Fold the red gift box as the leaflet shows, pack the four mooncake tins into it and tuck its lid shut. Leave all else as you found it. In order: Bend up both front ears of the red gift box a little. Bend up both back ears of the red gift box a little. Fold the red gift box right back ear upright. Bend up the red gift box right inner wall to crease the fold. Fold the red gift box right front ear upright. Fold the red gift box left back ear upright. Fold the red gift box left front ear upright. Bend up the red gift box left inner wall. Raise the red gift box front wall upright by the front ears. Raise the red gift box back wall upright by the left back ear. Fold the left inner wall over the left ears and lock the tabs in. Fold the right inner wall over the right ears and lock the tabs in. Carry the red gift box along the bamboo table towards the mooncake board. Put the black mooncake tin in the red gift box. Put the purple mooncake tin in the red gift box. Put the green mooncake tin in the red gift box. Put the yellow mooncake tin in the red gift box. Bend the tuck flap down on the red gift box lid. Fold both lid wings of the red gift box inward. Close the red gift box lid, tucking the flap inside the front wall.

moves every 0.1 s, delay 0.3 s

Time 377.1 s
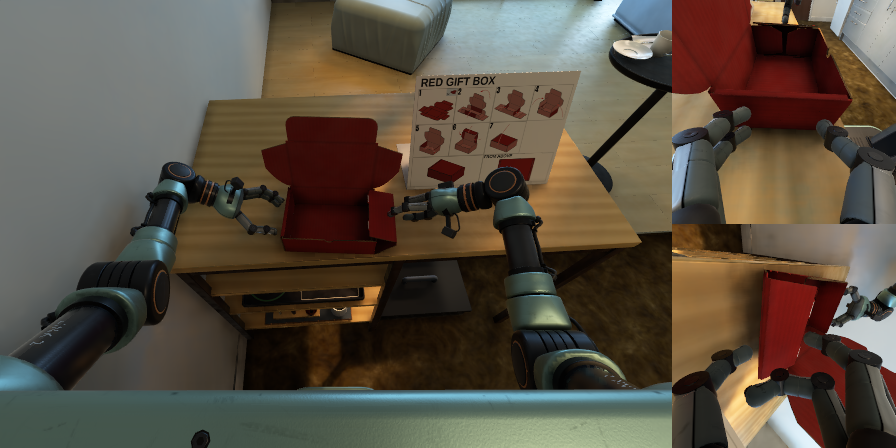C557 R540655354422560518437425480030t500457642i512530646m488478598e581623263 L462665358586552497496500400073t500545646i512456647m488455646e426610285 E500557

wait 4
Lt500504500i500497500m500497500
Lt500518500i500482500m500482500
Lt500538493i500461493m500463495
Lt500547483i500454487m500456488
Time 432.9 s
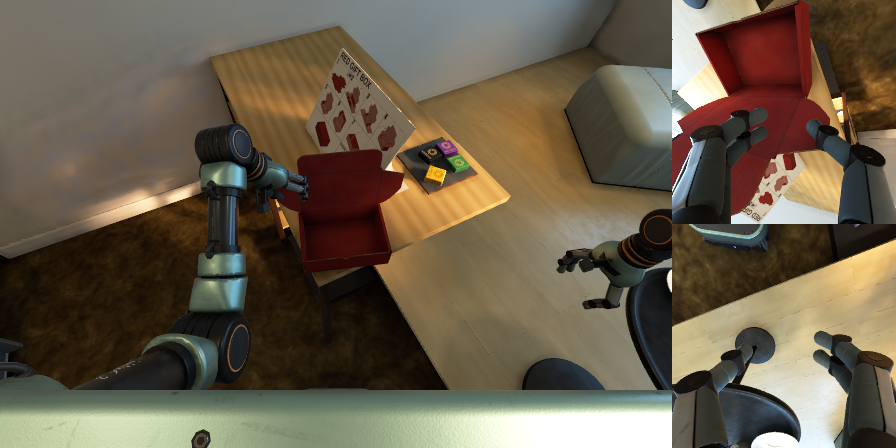C557 R640665311498600500488500599068t500456646i512541647m488541647e633587234 L475645360534590528406533511041t500532646i512474647m488474647e455622270 E500557

R562500484504527490500
R558500487505526489500
R534499493503516493500
R510499497
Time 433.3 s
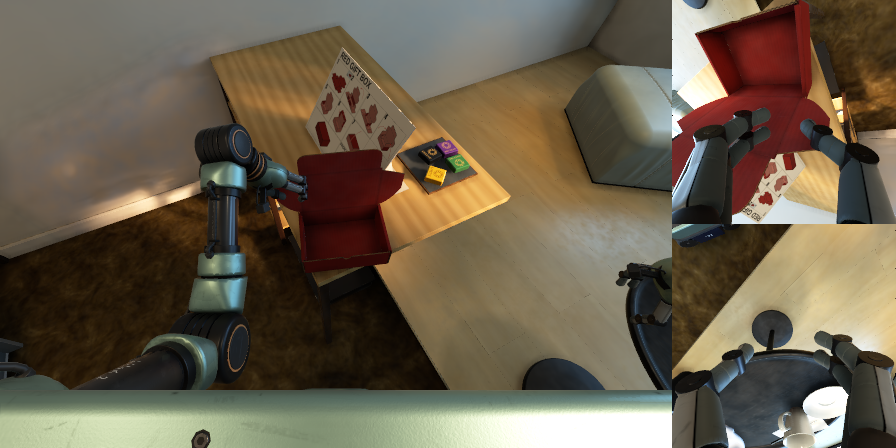C557 R668666303510599501529496595067t500457646i512541647m488541647e637576233 L475645360534590528406533511033t500527645i512476647m488476647e455622270 E500557

R499499499500501499500
hold
hold
hold
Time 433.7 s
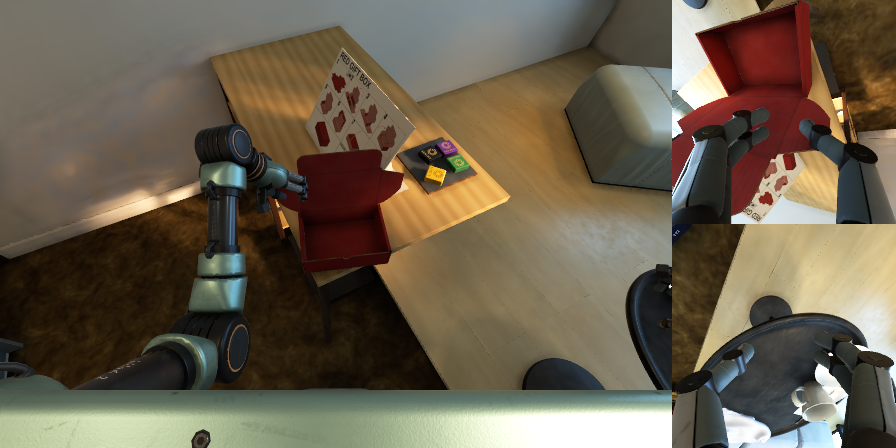C557 R681667300518598501547490588067t500457646i512541647m488541647e637578234 L475645360534590528406533511033t500526645i512476647m488475647e454622270 E500557

hold
R498498499
R498497500
L498499499
hold
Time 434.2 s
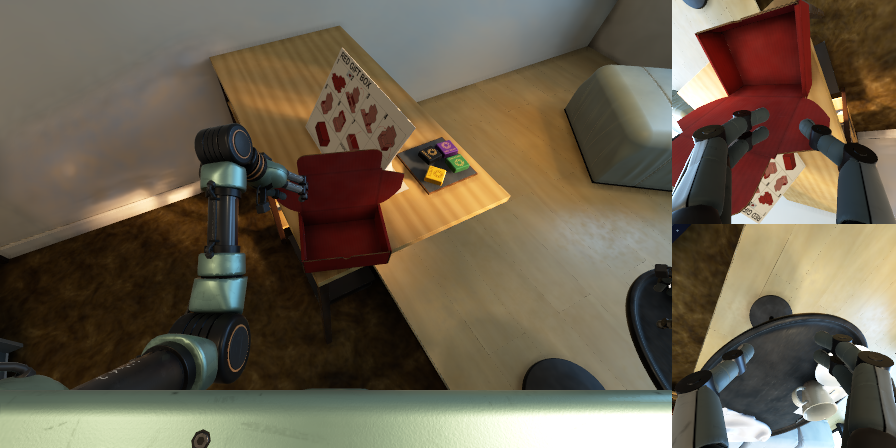C557 R681667300519598501547490587067t500457646i512541647m488541647e637578234 L475645360534590528406533511033t500526645i512476647m488475647e455622270 E500557

hold
hold
B501499503
B501496510
L499500500 B502493520
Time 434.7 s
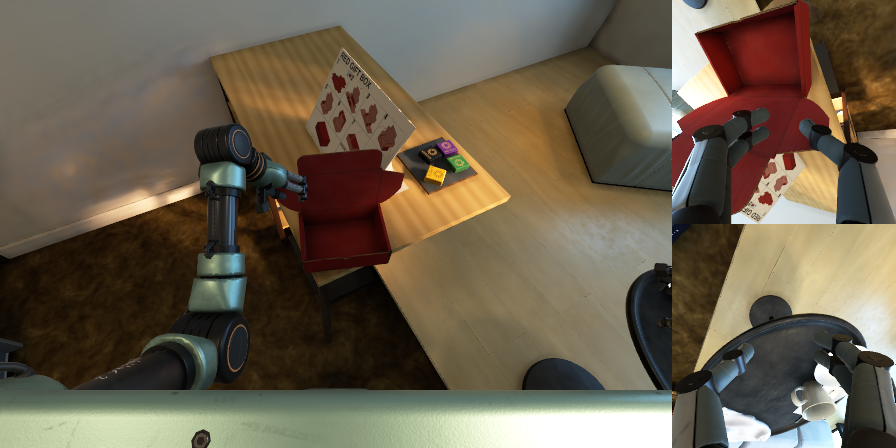C557 R681666301519598501547490587067t500457646i512541647m488541647e637578234 L475645360534590528406533511033t500526645i512476647m488475647e455622270 E500557

B503489530
B504486539
B504482548
B505480556
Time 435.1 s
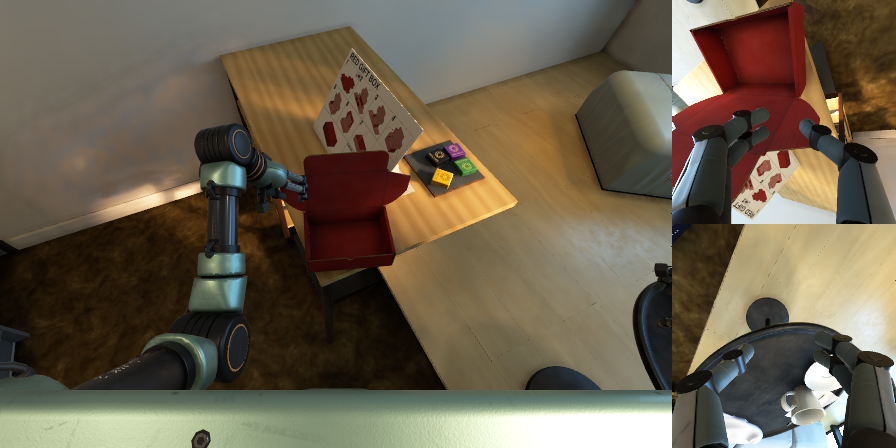C557 R681666301519598501547490587067t500457646i512541647m488541647e637578233 L475645360534590528406533511033t500526645i512476647m488475647e455622270 E500557

B506477564
B507475569
B508473575
B508473577
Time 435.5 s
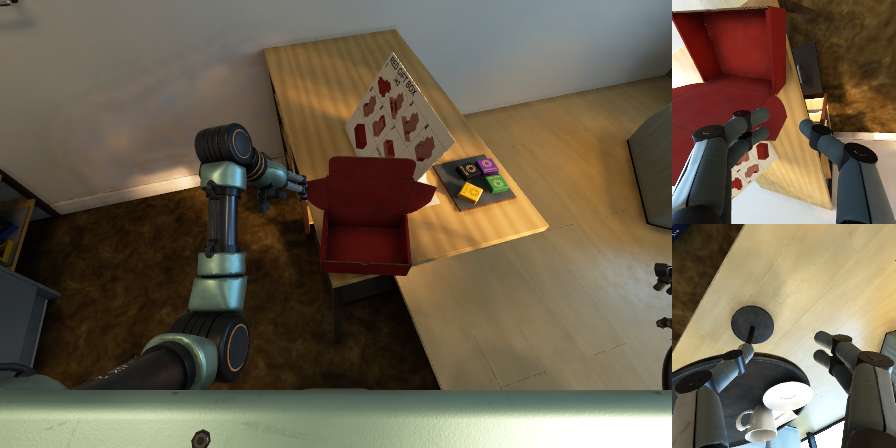C557 R681666301519598501547490587067t500457646i512541647m488541647e636578231 L475645360534590528406533511033t500526645i512476647m488475647e455622271 E500557

R499499499 B508472578
B508472579
B508473577
B508473577
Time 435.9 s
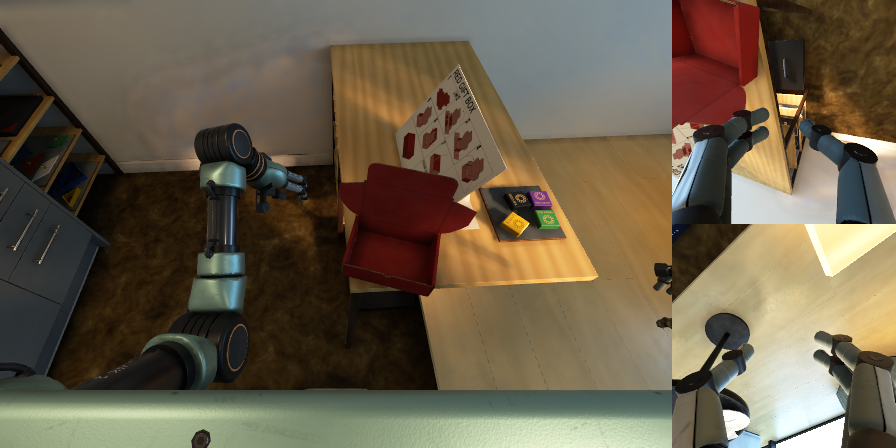C557 R681666301519598501547490587067t500457646i512541647m488541647e635578230 L475645360534590528406533511033t500526645i512476647m488475647e454622271 E500557

B508474572
L499499499 B507476567
B506479558
B505481553
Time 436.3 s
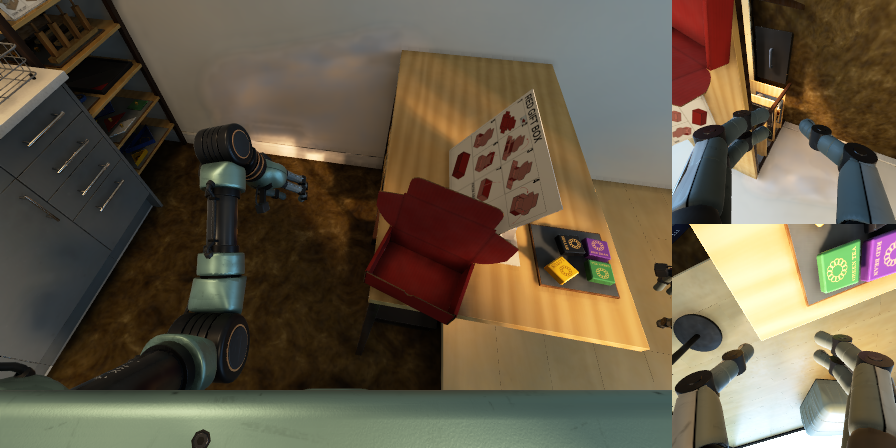C557 R681666301519598501547490587067t500457646i512541647m488541647e635578230 L475645360534590528406533511033t500526645i512476647m488475647e454622271 E500557

B504484546
B503488535
B502491525
B501494515
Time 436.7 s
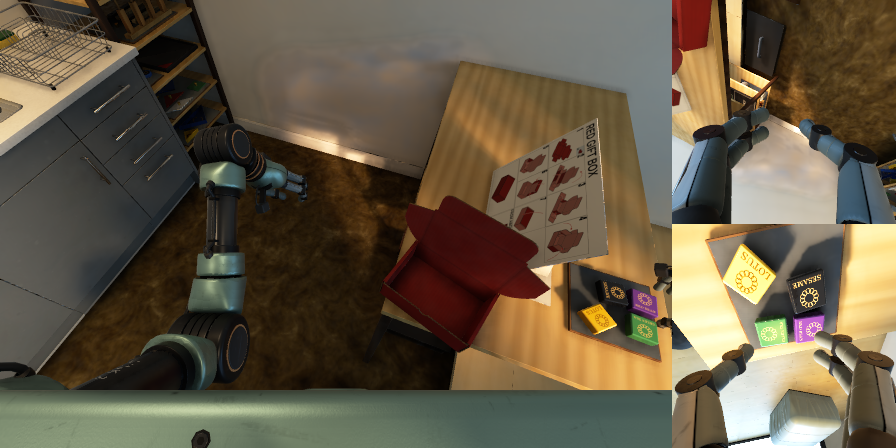C557 R681666301519598501547490587067t500457646i512541647m488541647e636578231 L475645360534590528406533511033t500526645i512476647m488475647e454622270 E500557

B501498507
hold
hold
hold
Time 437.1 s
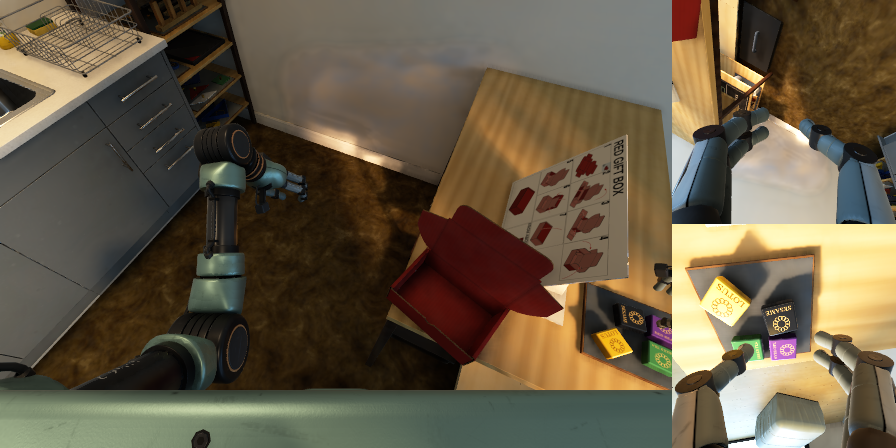C557 R681666301519598501547490587067t500457646i512541647m488541647e636578233 L475645360534590528406533511033t500526645i512476647m488475647e454622269 E500557

hold
hold
E497500
E481500
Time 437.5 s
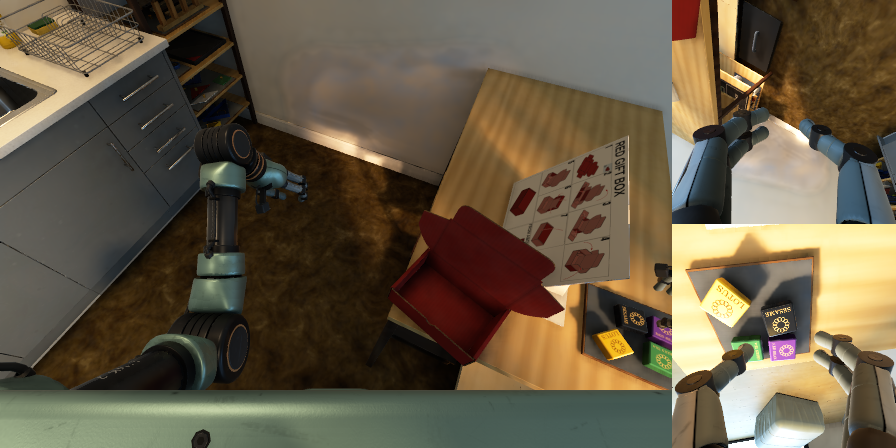C557 R681666301519598501547490587067t500457646i512541647m488541647e637578234 L475645360534590528406533511033t500526645i512476647m488475647e455622270 E500557

E452499
E417498
E388498
E370497
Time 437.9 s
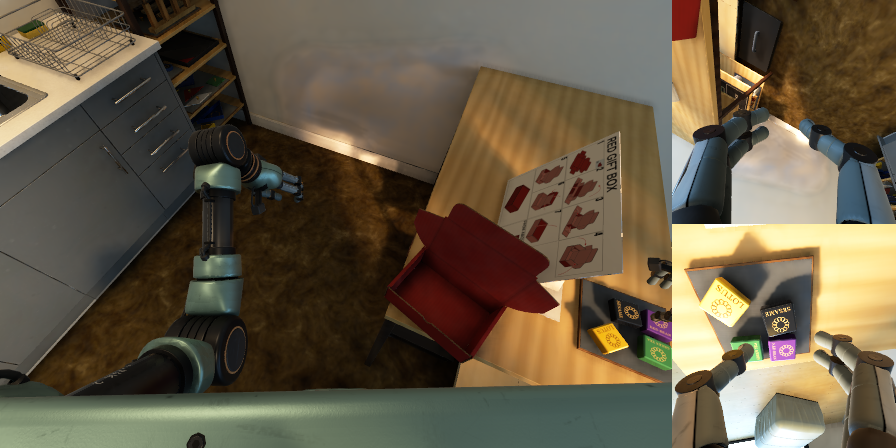C557 R678666308519598502544490589067t500457646i512541647m488541647e636578240 L469645359533590529406533507033t500526645i512476647m488475647e453622268 E498557

E366497
E377497
E402498
E438499
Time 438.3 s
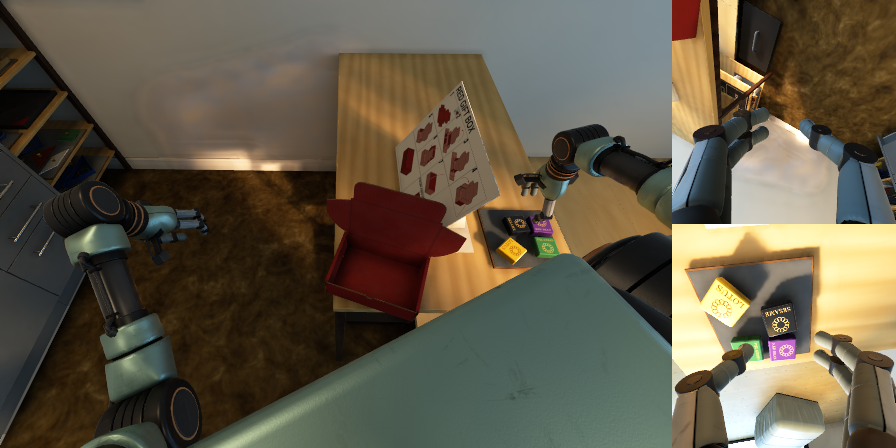C557 R622667380516598510498490599067t500457646i512541647m488541647e617578300 L414645329516590541413533463033t500526645i512476647m488475647e441622241 E470557

hold
hold
hold
hold
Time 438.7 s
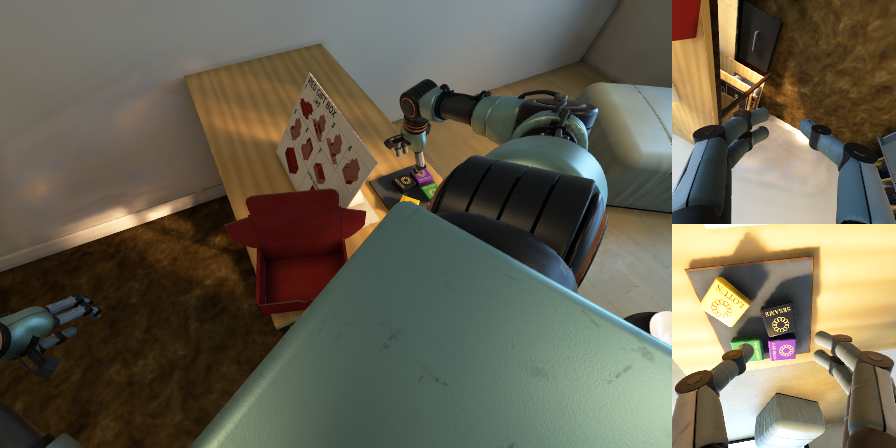C556 R553667415510598516459490591067t500457646i512541647m488541647e579578339 L381645286498590544435533432033t500526645i512476647m488475647e441622215 E447556

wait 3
E513500
E539501
E573502
E604502
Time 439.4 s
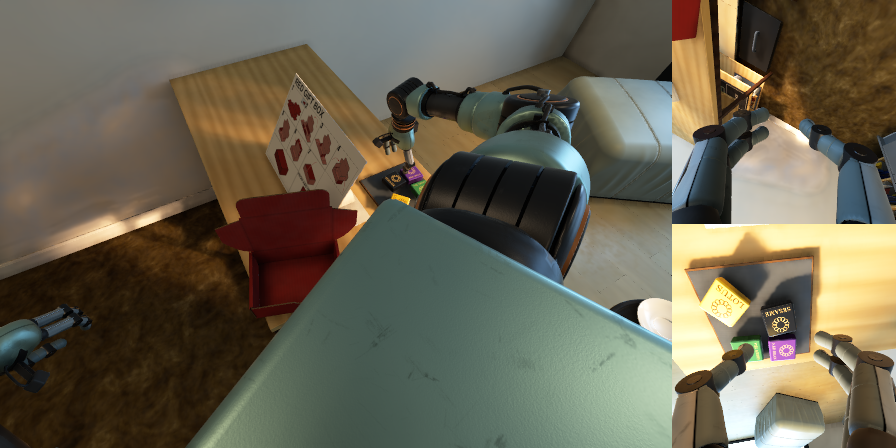C556 R548667416510598516456490589067t500457646i512541647m488541647e577578341 L380645283497590544436533430033t500526645i512476647m488475647e442622214 E446556

E625503
E634503
E628503
E607502
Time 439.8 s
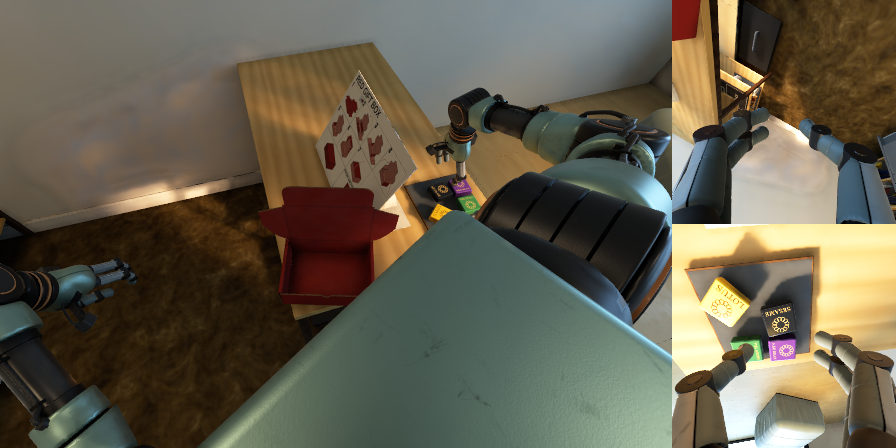C557 R594667398514598513481490598067t500457646i512541647m488541647e603578319 L398645312509590543421533448033t500526645i512476647m488475647e440622230 E460556

E574501
hold
hold
hold
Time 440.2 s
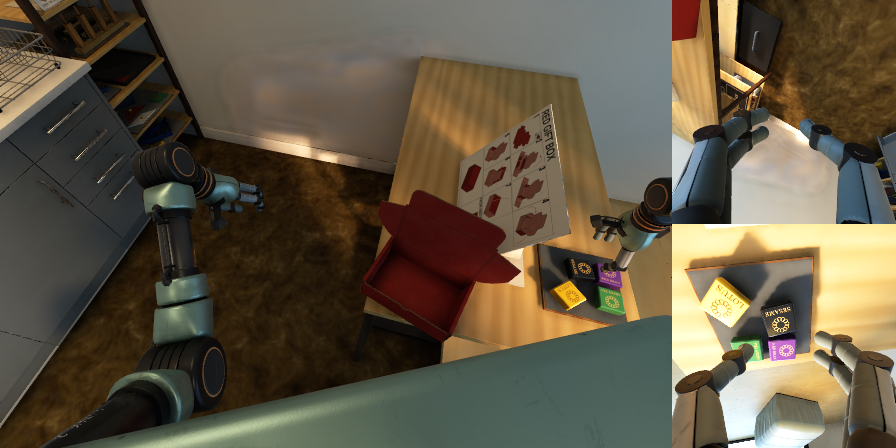C557 R670666325518598504535490593067t500457646i512541647m488541647e635578253 L457645355530590532405533498033t500526645i512476647m488475647e449622263 E492557

hold
hold
hold
hold
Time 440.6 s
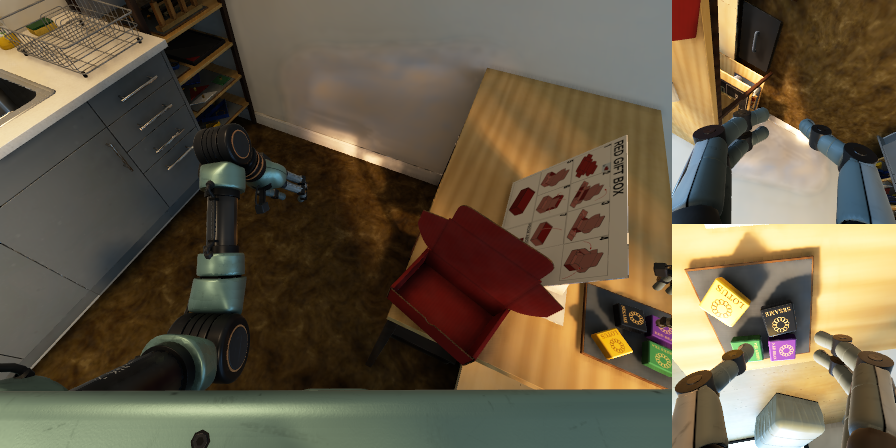C557 R681666301519598501547490588067t500457646i512541647m488541647e637578234 L475645360534590528406533511033t500526645i512476647m488475647e454622270 E500557

R500514498500495500500
R502529498500491500500
R502535499501489500500
R502535500501489500500
R500531499500494499500
R499525499
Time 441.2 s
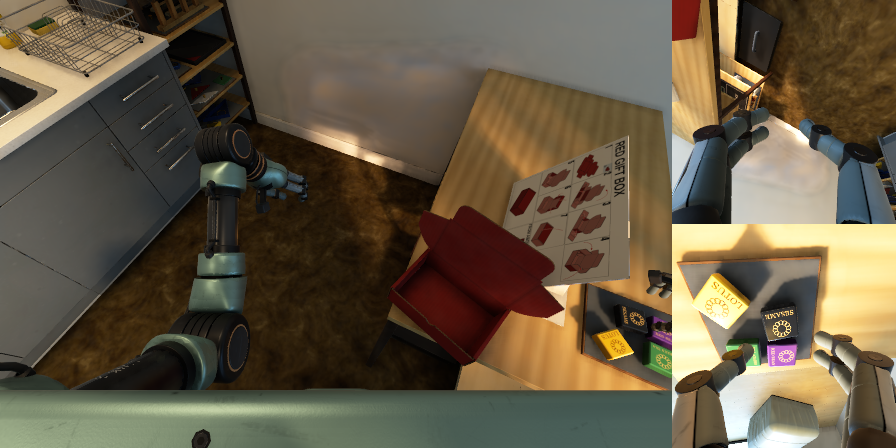C557 R682673300518598502541490590067t500457646i512541647m488541647e634585235 L475645360534590528406533511033t500526645i512476647m488475647e455622270 E500557

R498518499
R498510499
R499504498
hold
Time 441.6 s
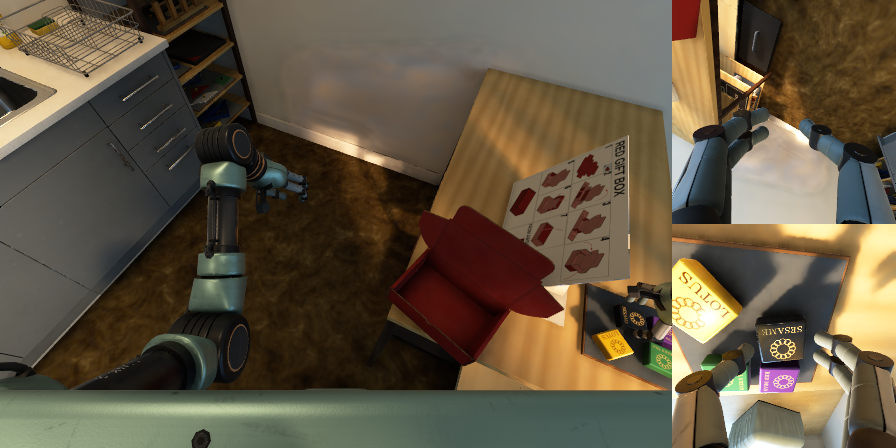C557 R683687300518598504532490594067t500457646i512541647m488541647e626597241 L475645360534590528406533511033t500526645i512476647m488475647e454622270 E500557

hold
hold
Rt500508500i500492500m500492500
Rt500512500i500488500m500488500
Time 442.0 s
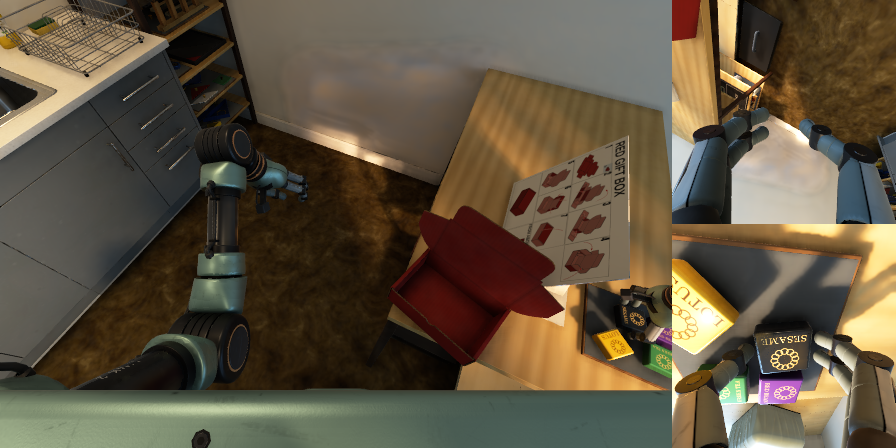C557 R683690301518598504532490594067t500458646i512541647m488541647e625599243 L475645360534590528406533511033t500526645i512476647m488475647e455622270 E500557

Rt500512500i500488500m500488500
Rt500505500
Rt500505499i500498499m500498499
Rt500509498i500495499m500495499
Rt500513497i500492498m500492498
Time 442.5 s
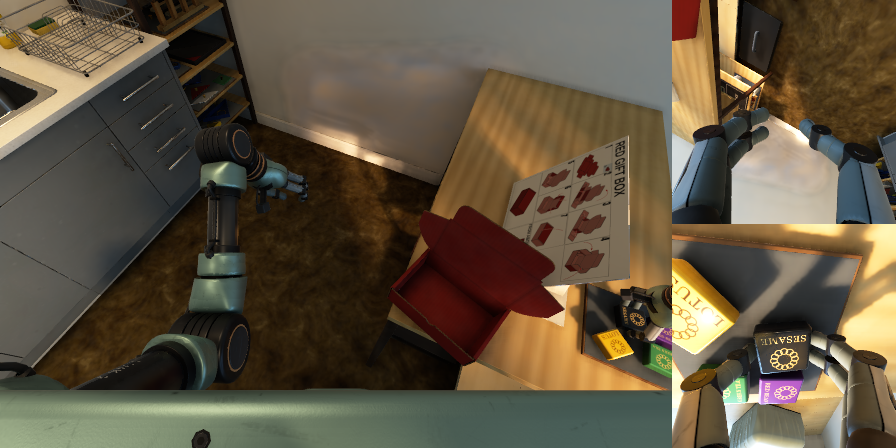C557 R683690301518598504532490594054t500463646i512534647m488534647e625599243 L475645360534590528406533511033t500526645i512476647m488475647e455622270 E500557

hold
R500496500i500490498m500490498
R500490500
R498478497499499498500t500512498
R493464491496497496500
R486462484493494494500
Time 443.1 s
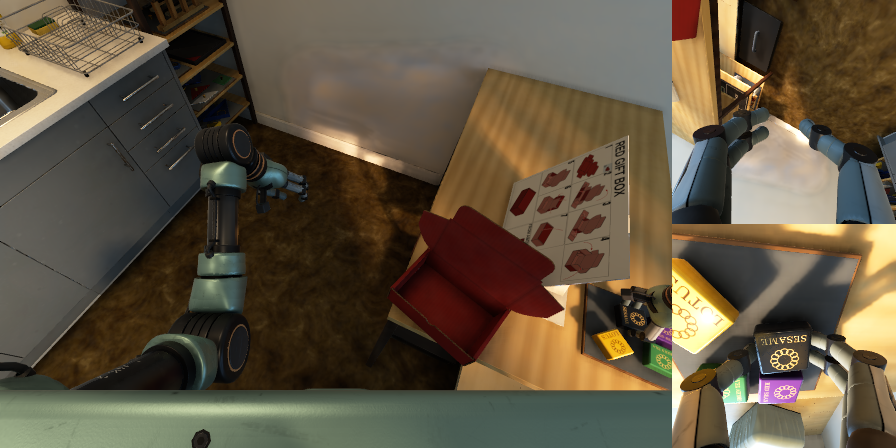C557 R683690301518598504532490594053t500464646i512534647m488535647e625599243 L475645360534590528406533511033t500526645i512476647m488475647e455622270 E500557

R477478474491491493500
R469495465490488493500
R463504461490486493500
R458506460490486494500
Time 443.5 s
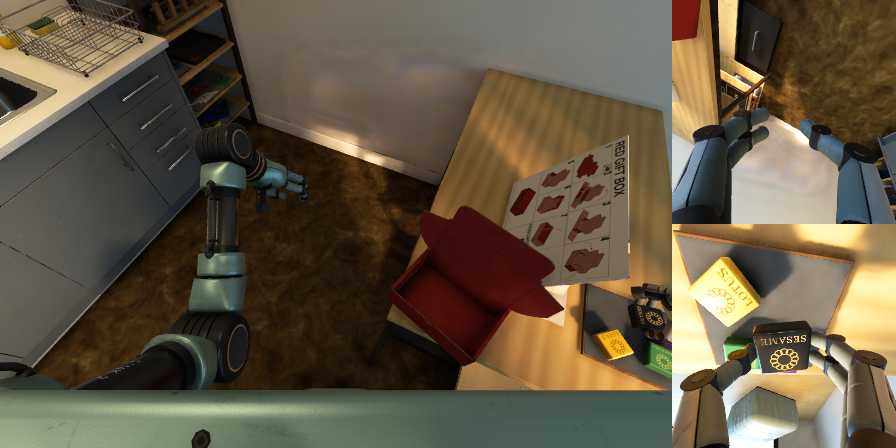C557 R679677296526597499525495597053t500464646i512534647m488534647e632588233 L475645360534590528406533511033t500526645i512476647m488475647e454622270 E500557

R452504467492490496500
R447500475495495498500
R443498482
R443497488501501501500
